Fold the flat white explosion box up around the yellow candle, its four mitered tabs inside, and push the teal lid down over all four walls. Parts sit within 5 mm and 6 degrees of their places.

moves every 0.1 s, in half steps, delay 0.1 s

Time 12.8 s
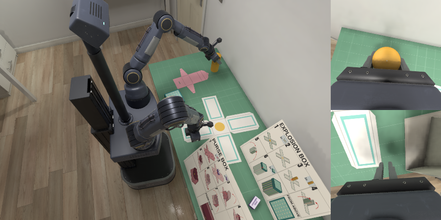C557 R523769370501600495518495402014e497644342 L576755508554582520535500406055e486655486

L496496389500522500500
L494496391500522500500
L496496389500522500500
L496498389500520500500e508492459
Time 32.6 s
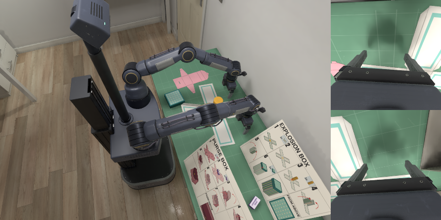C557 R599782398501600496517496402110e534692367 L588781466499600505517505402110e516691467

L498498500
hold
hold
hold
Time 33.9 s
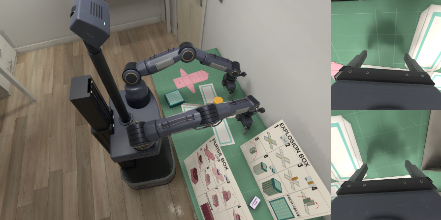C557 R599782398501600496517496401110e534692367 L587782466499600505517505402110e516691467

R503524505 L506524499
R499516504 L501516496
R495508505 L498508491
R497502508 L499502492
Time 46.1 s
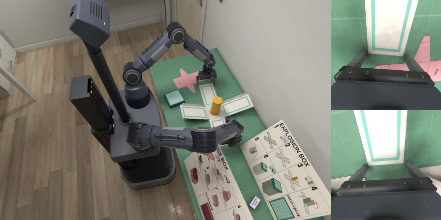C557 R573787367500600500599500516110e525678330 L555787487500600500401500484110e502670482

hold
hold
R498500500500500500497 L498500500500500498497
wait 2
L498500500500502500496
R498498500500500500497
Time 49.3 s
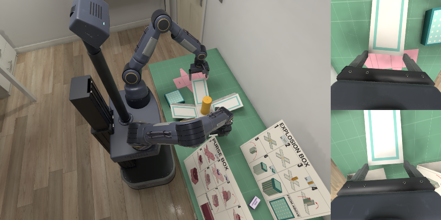C557 R555763375500600500599500516102e510657330 L538764482501600500401501484102e481649480

R485444540 L497444459
R486438554 L502440445e479478470
R486438565 L506438436
R485446570 L509444428
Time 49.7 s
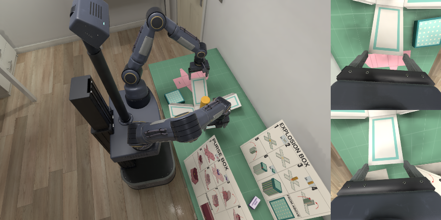C557 R552752384500600500599500516103e507653335 L538752473501600501401501484102e476644475

R486452577 L512452423
R485460583 L513462417
R486470585 L512470415
R486480577 L510480423
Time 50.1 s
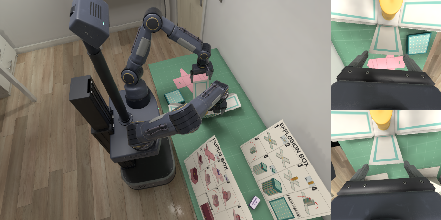C557 R550742401500600500599500515103e509652344 L541742456500600501401500484102e475642468

R489490557 L509492443
R494496533 L504496466
R495498513 L501500486
hold
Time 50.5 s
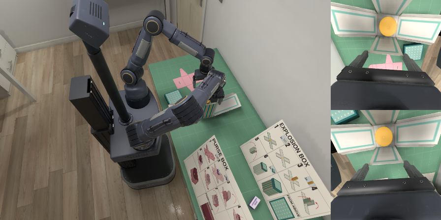C557 R548740411500600500599500515102e510653349 L542740446500600500401500484102e477642465

R498500500
hold
hold
R498500500500500498508 L498502502500500500510
hold
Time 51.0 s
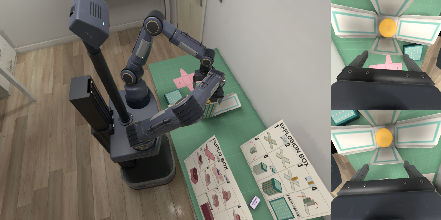C557 R548740411500600500599500515102e510653349 L543740445500600500401500484102e477642465

hold
hold
hold
hold
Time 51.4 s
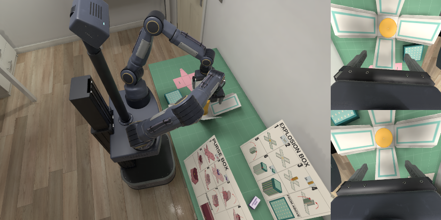C557 R548740411500600500599500515110e510653349 L543740446500600500401500484110e477642465

hold
hold
R498498498 L500498502
R499494492 L499494508
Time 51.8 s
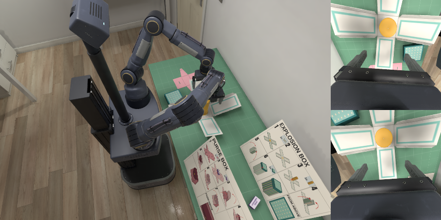C557 R548740411501600500599499515110e510653349 L543740446500600500401500484110e477642465

R499490486502504500500 L497492516
R493490480506510501500 L498490524502494502500
R486492477510516500500 L500490531501484506500
R478496476516526499500 L506492536502472511500
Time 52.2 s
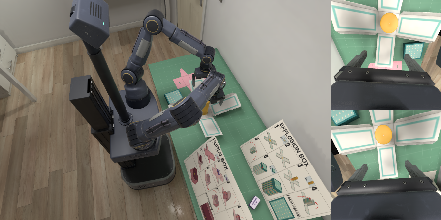C557 R547739408500600504600499509110e507650344 L543739451498600501402498479110e477642466

R469500480520534500500 L510496536502464513500
R464506485524540500500 L514502535503458515500
R461508489526544501500 L516504533505454515500
R461508489526544501500 L519506532505450515500
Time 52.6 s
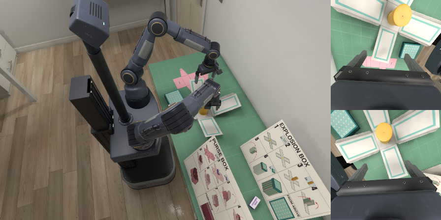C557 R540740404504598520598500480110e497646336 L546739458487599501414489451110e483646465

R461508489526544501500 L519504532505450515500
R461508491526544501500 L517506532505452517500
R461508489526544501500 L517506530503452517500
R462508487526544501500 L517506530503450515500
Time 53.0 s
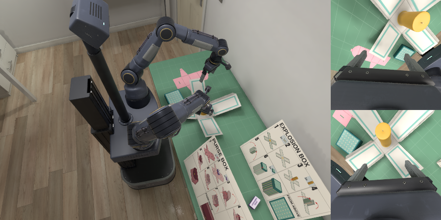C557 R532742402514592536586507450110e486641330 L550740465475597497439482423110e492653465

R464512487524542500500 L517504530505450515500
R466522488521534498500 L517506528505452515500
R472534487513524494500 L518508524503454515500
R480542488505512493500 L516512515504460513500
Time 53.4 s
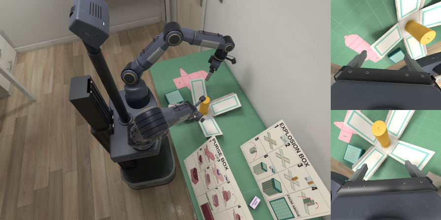C557 R525747399526586545571514431110e479639330 L554742470466594490473480406110e500661466

R485546493499502494500 L511514506502468511500
R487548494495496493500 L510516502502470511500
R489558492490492490500 L513522496504464513500
R492566488486488487500 L514532490503454515500
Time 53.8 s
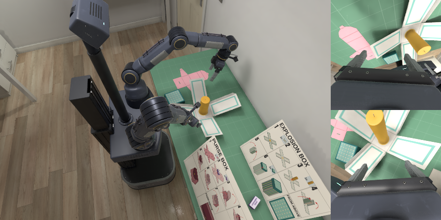C557 R523758398530585543573509432110e485638344 L557745471462591483499481402110e506669467

R496556489486488489500 L517540485503450515500
R499538492491492492500 L518542481505452515500
R497520493 L518542477505452517500
R497506495498500498500 L518542477503452515500
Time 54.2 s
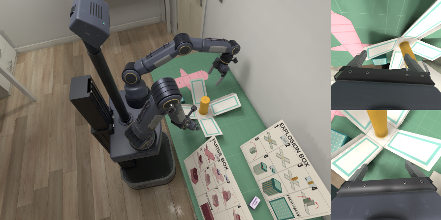C557 R523767396532586539577500436110e491640359 L561753468459587473532486406110e511677468

L518542477503450515500
L518542479503450515500
L517538483503458515500
L515532484504464513500
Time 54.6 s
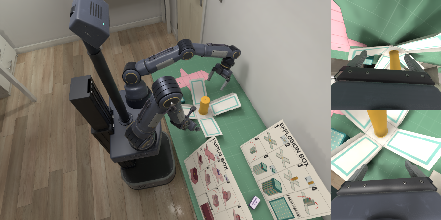C557 R523767396533586538577499436110e492640361 L566763463461583460567495426110e516691470

L510524488502472509500
L506514491501482504500
L501506496500492502500
L498500498500496500500
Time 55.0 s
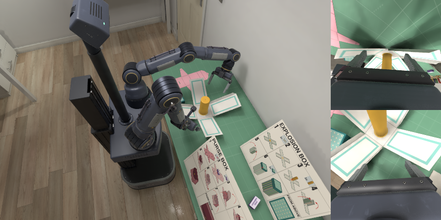C557 R523767396533586538577499436110e492640361 L568767461463582456577500436110e517694470

L498498500
hold
L498500500
R500506500502498498500 L498506500
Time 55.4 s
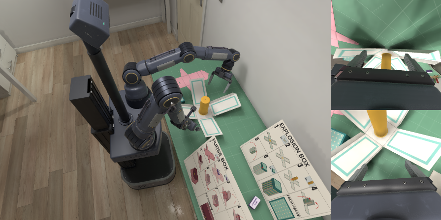C557 R523767396533586538577499436110e492640361 L568767461464582455577500437110e517694470

R500518500507498497500 L498516498e502512490
R500538500512498492500 L496534497
R500552500519498487500 L497550495
R502556502519498485500 L494556497
